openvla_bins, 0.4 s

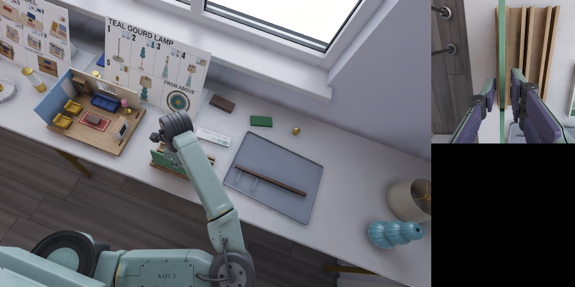R -130 61 828, -12 43 90, 34 -83 44, 20. Base. Camera 911, 12 -43 -90

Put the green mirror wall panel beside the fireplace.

128 128 128 128 128 128 0 128 128 128
